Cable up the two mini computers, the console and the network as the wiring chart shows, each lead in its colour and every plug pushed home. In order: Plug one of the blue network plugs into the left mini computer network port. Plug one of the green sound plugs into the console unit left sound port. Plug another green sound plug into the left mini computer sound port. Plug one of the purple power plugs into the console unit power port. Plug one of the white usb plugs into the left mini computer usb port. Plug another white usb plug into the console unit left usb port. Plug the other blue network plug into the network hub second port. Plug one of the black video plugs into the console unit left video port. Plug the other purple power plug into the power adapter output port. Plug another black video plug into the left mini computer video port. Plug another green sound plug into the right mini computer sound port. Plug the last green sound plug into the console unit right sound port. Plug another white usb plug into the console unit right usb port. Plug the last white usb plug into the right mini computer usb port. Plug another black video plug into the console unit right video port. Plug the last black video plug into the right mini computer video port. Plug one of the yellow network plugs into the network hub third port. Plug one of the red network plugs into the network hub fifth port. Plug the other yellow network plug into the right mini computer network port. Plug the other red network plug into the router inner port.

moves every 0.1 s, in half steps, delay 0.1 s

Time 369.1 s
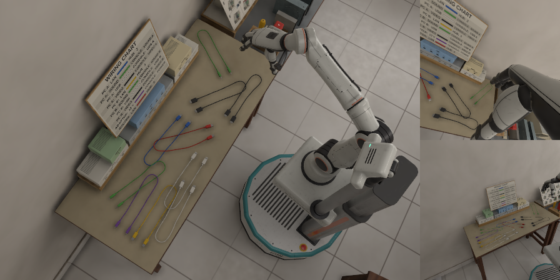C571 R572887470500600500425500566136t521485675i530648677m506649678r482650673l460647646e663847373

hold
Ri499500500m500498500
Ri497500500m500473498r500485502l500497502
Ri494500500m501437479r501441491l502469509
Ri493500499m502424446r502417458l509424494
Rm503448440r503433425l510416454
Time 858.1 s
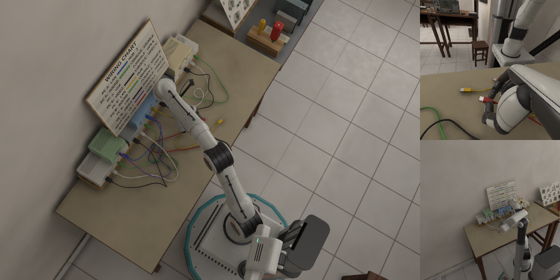C571 R518985440537589526548506413000t525551654i526581656m509564589r485561579l469559572e533903370

R489468503500464497500
R487470505501464499500
R487472505501464499500
R489476503499464499500
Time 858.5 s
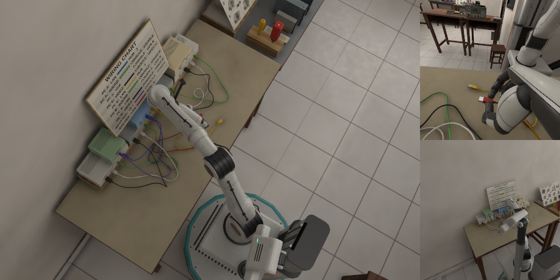C571 R514978442529589536571506429000t525552654i527581657m509564589r485561579l469559572e533898363

R489482503499464499500
R487484505500464500500
R487486505501464499500
R489488503501464499500
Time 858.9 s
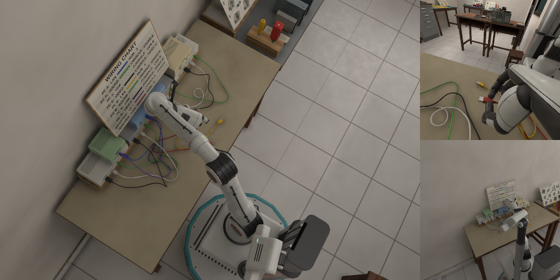C571 R511975444518589541587504451000t525552654i527581657m509564589r485561579l469559572e535893356

R490490505500464500500
R489490506500464500500
R487492505500464500500
R489492506500462500500
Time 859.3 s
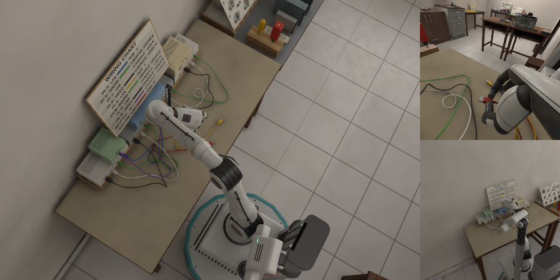C571 R507973445507589545597504477000t525552654i527581657m509564589r485561579l469559572e538889349

R490490505500462500500
R490490505501464501500
R489490506503464500500
R489490506501462499500
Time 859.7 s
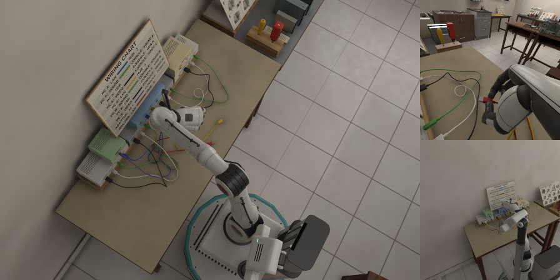C571 R504972447494589545600504505000t525552654i527581657m509564589r485561579l469559572e544885343

R489490506500462500500
R489488506500464500500
R490486507501464501500
R490486507501464501500
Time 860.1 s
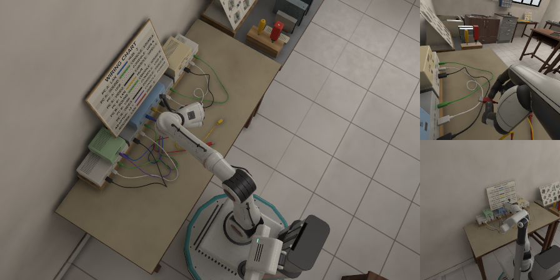C571 R500970448483589542594503533000t525552654i527581657m509564589r485561579l469559572e549882337

R490484507500464500500
R490482507500464500500
R489482509503464500500
R486482509503464500500
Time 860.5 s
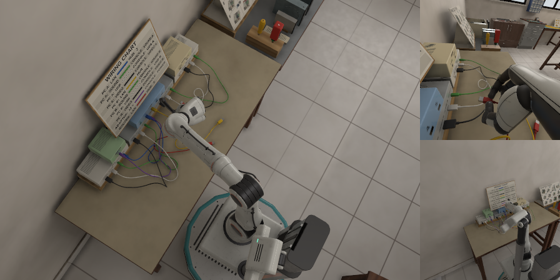C571 R496967450472589535582502558000t525552654i527581657m509564589r485561579l469559572e556880332

R482486513501462501500
R475488518501464501500
R468500522500476500500
R463508522500488500500
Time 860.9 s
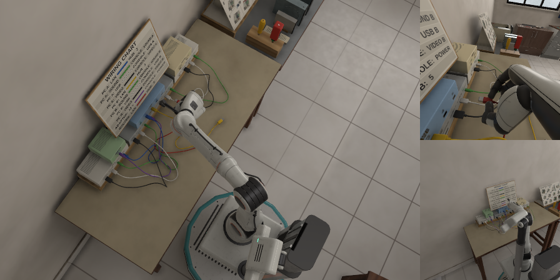C571 R491965453464589527563502577000t525552654i527581657m509564589r485561579l469559572e559879329

R475508515501494501500t503512495i502487493
Rt503513494
R503496500i502486492
Rt502509496i501490494
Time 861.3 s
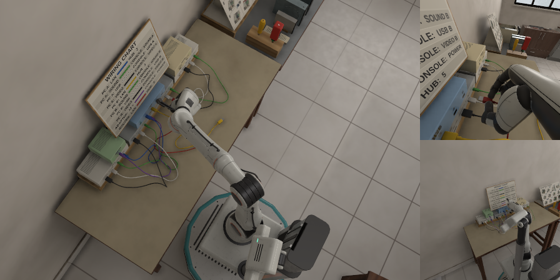C571 R486966455463589526560502580000t526552654i527581657m509564589r485561579l469559572e556880332

Rt501505498i500494497m500500499r500501499
hold
hold
R501498501
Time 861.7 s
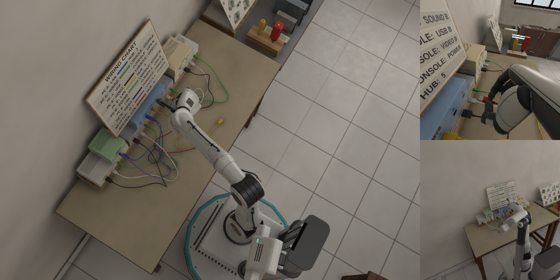C571 R486966455463589526560502580000t526551654i526581656m509564588r486561579l469559572e556880332

hold
hold
hold
R492498503500498500500
R479498508499494499500
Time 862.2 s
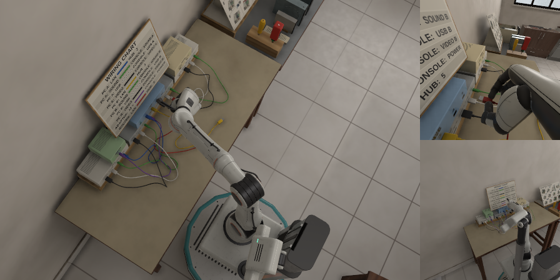C571 R486966456463589526560502580000t526551654i526581656m509564588r486561579l469559572e556880332

R473498511499494499500
R472498512500494500500
R475498512
R480498509500498500500
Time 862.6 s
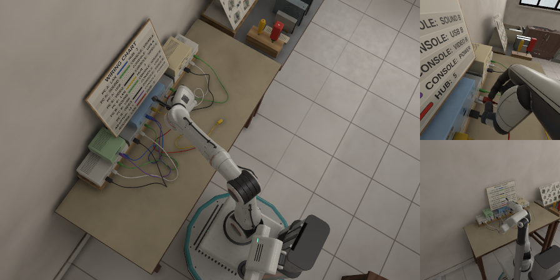C571 R480966458462589524556502583000t526551654i526581656m509564588r486561579l469559572e553881336

R486500506
R493498504
R499498501
hold
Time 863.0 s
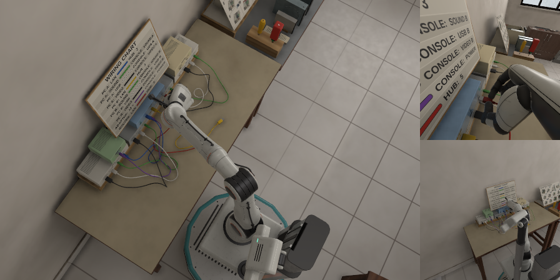C571 R477966460462590523556502583000t526551654i526581656m509564588r486561579l469559572e551882338

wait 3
R500500500
R499500501
R496498502
R494498503
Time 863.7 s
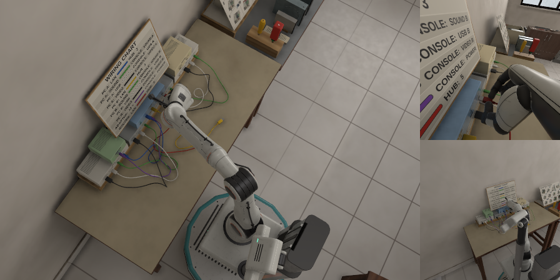C571 R477966460462590523556502583000t526551654i526581656m509564588r486561579l469559572e551882339

R494498503
hold
Rt501507497i501493496m500500501
Rt501508497i501492496
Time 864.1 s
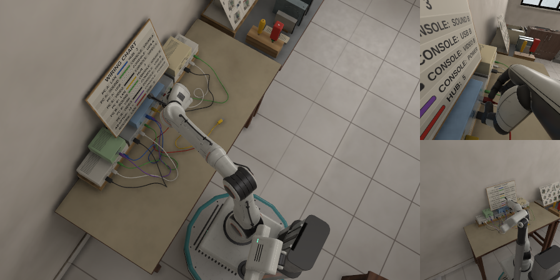C571 R476966461462590523556502583000t525551654i526581656m509564588r486561579l469559572e550883339

Rt501510496i501490495
Rt501511495i502489494
Rt502513495i503488494
Rt502514494i503486493
R503498497
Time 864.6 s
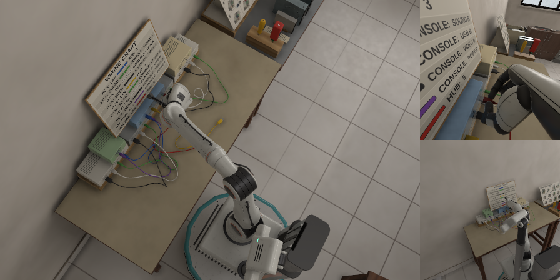C571 R476966461462590524556502583000t525551654i527581656m509564589r486561579l469559572e550883339

R506498497
R506496497t501512495i501488493
R503494497t501507497i501492496m500500499
Rt501505498i501494497
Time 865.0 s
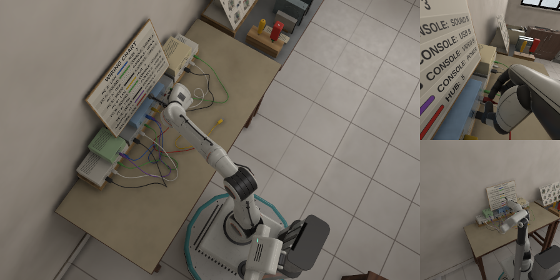C571 R477966460462590523556502583000t525551654i526581656m509564589r486561579l469559572e551882339

hold
R500498500
R496498502m500500501
R494498503
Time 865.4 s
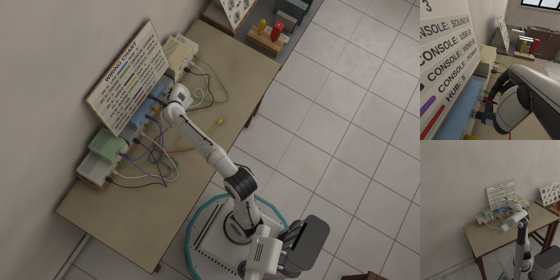C571 R476966460462590523556502583000t526551655i526581657m509564588r486561579l469559572e551882339

R494498503
Rt501507497i501493496
Rt501508497i501492496
Rt501510496i501490495
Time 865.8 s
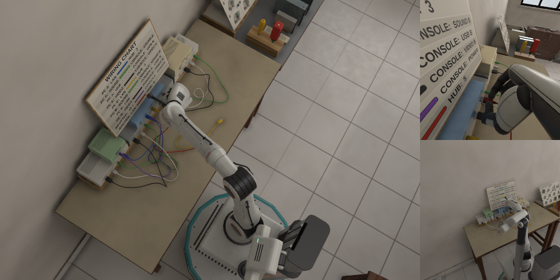C571 R476965461462590523556502583000t525551654i526581656m509564589r486561579l469559572e550883339

Rt502511495i502489494
Rt502513494i502488493
Rt502514494i503486493
R497498500t503517492i504483491r500500501
R492498503500504500500t504526486i505475484m500500501
R485498505499506499500t504528484i503473481
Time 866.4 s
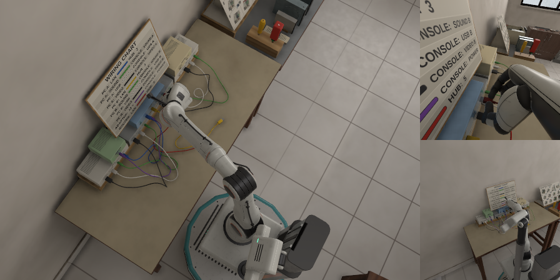C571 R476965461462590524556502583000t525552654i528581657m509564589r486561579l469559572e550883339

R483498503500512497500t505528484i502472480r500500499
R484500502500516497500m500500499
R484500502499516499500
R483502503499514499500t507528484i506471481
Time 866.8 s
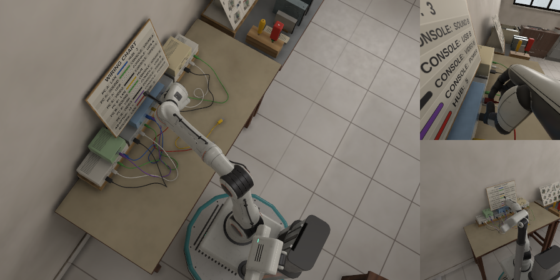C571 R474965461466590527563501577000t521553654i526582657m509564590r486561579l469559572e547884342

R483502506500510500500
R483502506500508500500
R486502506500508497500
R485502508500506497500
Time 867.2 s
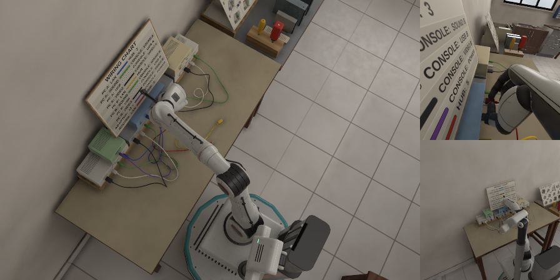C571 R473965462468590530570502571000t519553653i525582658m509564589r486561579l469559572e544885344

R485502508500504500500
R488502507500504500500
R488502507
R488502507
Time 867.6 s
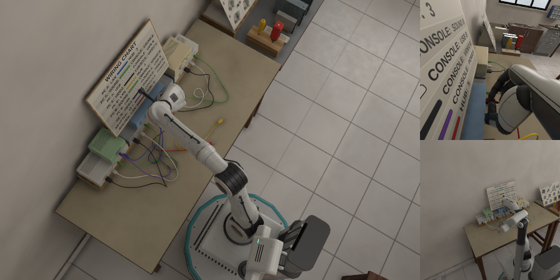C571 R473965462470590532573501568000t517554653i525582658m509564589r486561579l469559572e542886345

R488502507499500499500
hold
hold
hold
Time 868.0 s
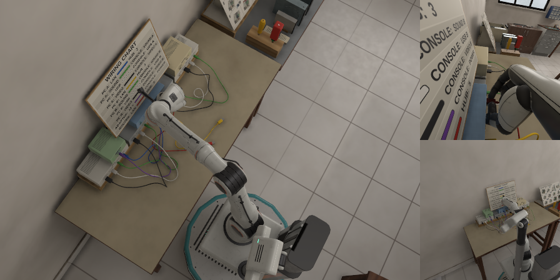C571 R472965462470590532574501568000t517554653i525582658m509564589r486561579l469559572e541886345

R500500500t509521489i505477485
R499502499t503507497i502491496
R497502500t500499500i500501500
hold
